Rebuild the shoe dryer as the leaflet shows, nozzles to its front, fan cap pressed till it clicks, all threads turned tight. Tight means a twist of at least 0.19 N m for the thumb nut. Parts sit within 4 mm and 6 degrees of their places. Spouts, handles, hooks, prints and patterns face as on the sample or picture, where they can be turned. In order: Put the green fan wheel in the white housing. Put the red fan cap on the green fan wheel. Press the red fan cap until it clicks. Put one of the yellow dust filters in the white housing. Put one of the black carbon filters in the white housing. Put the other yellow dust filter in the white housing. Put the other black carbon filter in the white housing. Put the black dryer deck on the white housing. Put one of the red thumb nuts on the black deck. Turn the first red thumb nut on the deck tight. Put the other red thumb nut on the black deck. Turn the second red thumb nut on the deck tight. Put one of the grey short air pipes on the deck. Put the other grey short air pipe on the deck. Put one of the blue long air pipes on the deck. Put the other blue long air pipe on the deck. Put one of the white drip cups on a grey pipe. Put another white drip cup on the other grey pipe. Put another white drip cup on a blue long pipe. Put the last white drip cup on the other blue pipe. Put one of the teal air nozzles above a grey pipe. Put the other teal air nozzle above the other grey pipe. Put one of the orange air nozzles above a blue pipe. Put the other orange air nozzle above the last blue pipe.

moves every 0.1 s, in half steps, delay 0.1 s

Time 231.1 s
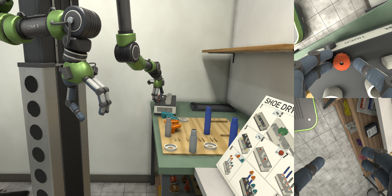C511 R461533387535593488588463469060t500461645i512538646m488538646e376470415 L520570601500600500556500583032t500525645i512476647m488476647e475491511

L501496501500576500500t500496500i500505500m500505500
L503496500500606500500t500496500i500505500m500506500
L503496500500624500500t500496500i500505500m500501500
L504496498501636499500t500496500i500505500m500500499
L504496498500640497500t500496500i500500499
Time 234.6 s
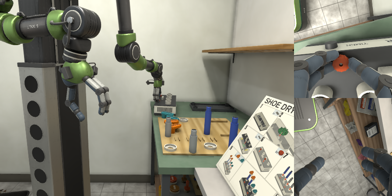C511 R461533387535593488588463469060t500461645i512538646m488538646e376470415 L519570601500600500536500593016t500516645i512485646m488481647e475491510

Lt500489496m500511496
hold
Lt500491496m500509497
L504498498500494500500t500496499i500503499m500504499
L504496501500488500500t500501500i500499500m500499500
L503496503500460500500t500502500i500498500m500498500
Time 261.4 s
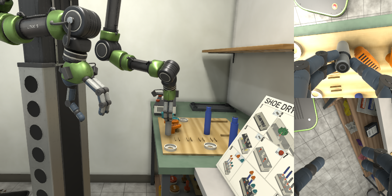C511 R461533387535593488588463469060t500461645i512538646m488538646e376470415 L526564486500600500521500598015t500517645i512486647m488485646e450489512

L507390528500494500500
L517396559499490499500i500505499m500504499
L527428592497486500500t500495498i500505498
L532462619499484501500i500506498m500505498
L534488634499484501500t500494498
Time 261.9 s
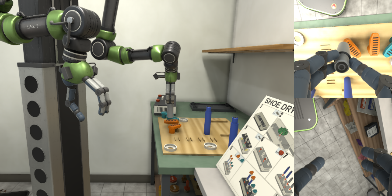C511 R461533387535593488588463469060t500461645i512538646m488538646e376470415 L529546496500600499516501599014t500517645i512486647m488485646e446488511

L530498642500484500500
L522500645500486500500
L514496645501488499500
L502488646501492499500
L495482645500494500500
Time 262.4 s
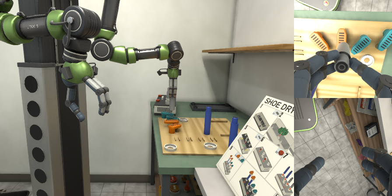C511 R461533387535593488588463469060t500461645i512538646m488538646e376470415 L534545528500600497505503600014t500517645i512486647m488485646e448489496

L491478643
L492478645501500501500
L497482646501504501500
L502484646500510500500
L509488647500514500500
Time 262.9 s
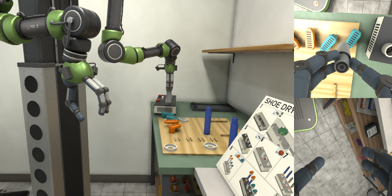C511 R461533387535593488588463469060t500461645i512538646m488538646e376470416 L533541557499600496506504600014t500517645i512486647m488485646e461491494

L514492645500518500500
L516500639501522499500
L516510625501522499500
L511526589501516499500
L506536549
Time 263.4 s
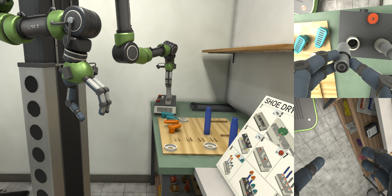C511 R461533387535593488588463469060t500461645i512538646m488538646e376470416 L536542585499600495519505598014t500517645i512486647m488485646e475492506

L502530515
L500516503
Lt500497499i500504499m500502499
hold
Lm500503499
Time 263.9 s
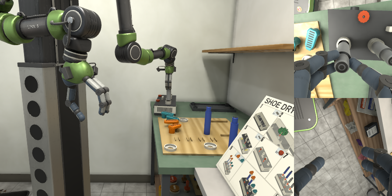C511 R461533387535593488588463469060t500461645i512538646m488538646e376470415 L536546587499600495520505598015t500517645i512486647m488485646e476492507

hold
L499500499501500501500
L500504497503500506500
L500506497505500507500
Lt500496499
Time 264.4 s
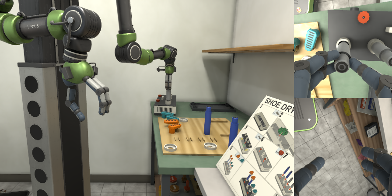C511 R461533387535593488588463469060t500461645i512538646m488538646e376470415 L536546587497600497520504598015t500517645i512486647m488485646e476492507

L500504497500500503500
L500508497
L500514497
L499522499
L499528499
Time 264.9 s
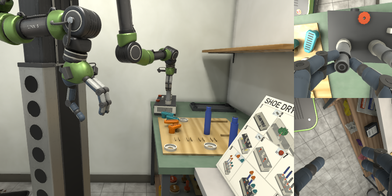C511 R461533387535593488588463469060t500461645i512538646m488538646e376470415 L536548587496600497520504598014t500517645i512486647m488485646e477491508

L499534499t500495499m500504499
L499538499t500494498i500505498
L499544499
L500538500
L499530499
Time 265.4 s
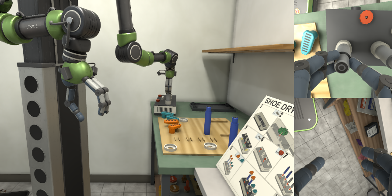C511 R461533386535593488588463469060t500461645i512538646m488538646e376470415 L536553587496600497520504598013t500517645i512487645m488486645e477491508

hold
hold
hold
L500518500t500495499i500503500m500502500
L500510500t500498499i500501500m500501500
L500504500t500501500i500499500m500499500
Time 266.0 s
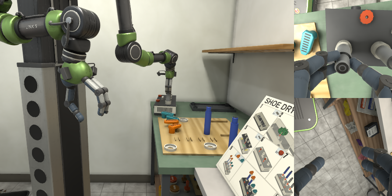C511 R461534386535593488588463469060t500461645i512538646m488538646e376470415 L536553587496600497520504598014t500518645i512487645m488487644e477491508

L499496499t500502500i500498500m500498500
L499480499t500503500i500496500m500496500
L500460497t500504500i500495500m500495500
L504430487t500512500i500484501m500486501
L510412468m500487502
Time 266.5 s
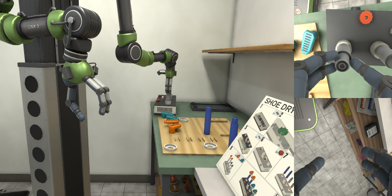C511 R461533387535593488588463469060t500461645i512538646m488538646e376470415 L536550587496600497520504598022t500522645i512483645m488482644e476492507

L523420434501502499500m500489501
L535442402t500504500i500495501m500494501
L544468378501504499500
L549486366500506500500
L549496363499508499500
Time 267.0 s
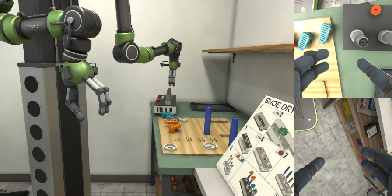C511 R461533387535593488588463469060t500461645i512538646m488538646e376470415 L542537570497600498522503598046t500532645i512469647m488469646e472492502

L549502363499510499500
L551504365499510499500
L552506363499512499500
L553506365500512497500
L552506363500512497500
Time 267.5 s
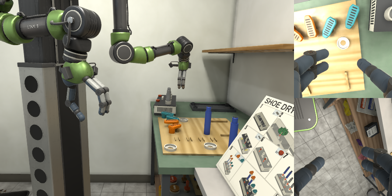C511 R461533387535593488588463469060t500461645i512538646m488538646e376470415 L553537542497600499529502596046t500532645i512469647m488469646e468492500

L552506363499512499500
L553504365499512499500
L555504366499512499500
L555504366499510499500
L555504366499508499500
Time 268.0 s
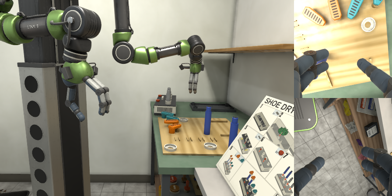C511 R461533387535593488588463469060t500461645i512538646m488538646e376470415 L563538517498600500536501593046t500532645i512469647m488469646e472492500

L553504365499506499500
L555504366499506499500
L555504366500504497500
L555504366
L555504366
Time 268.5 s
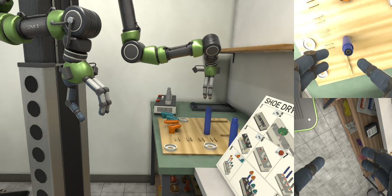C511 R461533387535593488588463469060t500461645i512538646m488538646e376470415 L576540486499600500541500591046t500532645i512469647m488469646e489490494

L555506369499498499500
L555508369499496499500
L552512374499494499500
L547518386500494497500
L533530419
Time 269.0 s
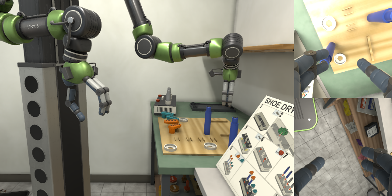C511 R461533387535593488588463469060t500461645i512538646m488538646e376470415 L587542459499600500539500592046t500532645i512469647m488469646e506483481

L518536454
L505530483
hold
hold
hold
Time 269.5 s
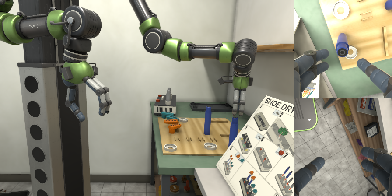C511 R461533387535593488588463469060t500461645i512538646m488538646e376470416 L591547451500600500537499593046t500532645i512469647m488469646e510480477

hold
L499500501
hold
hold
L496500504
hold
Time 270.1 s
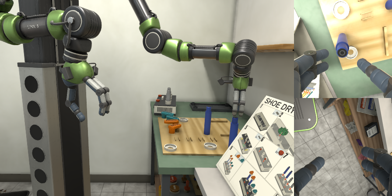C511 R461533387535593488588463469060t500461645i512538646m488538646e376470415 L591547451501600500538500593046t500532645i512469647m488469646e510480477

hold
hold
hold
L496514502t500496500i500505500m500505500
L492532503
L490546502t500496500i500505500
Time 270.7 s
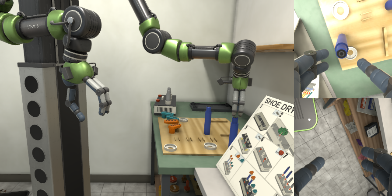C511 R461533387535593488588463469060t500461645i512538646m488538646e376470415 L591548451501600500538500593045t500532645i512470647m488470646e510480478

L493548502t500496500i500505500m500504500
L497538500t500496500i500505500m500504500
L499526501t500496500i500505500m500504500
Lt500496500i500505500m500504500
Lt500496500i500505500m500504500
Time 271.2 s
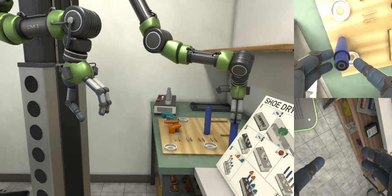C511 R461533387535593488588463469060t500461645i512538646m488538646e376470415 L590557452500600500538500593030t500525645i512478647m488477646e511479477

L499500501t500496500i500505500m500504500
Lt500496500i500505500m500504500
Lt500496500i500505500m500504500
L497500500t500496500i500505500m500504500
Lt500496500i500505500m500504500
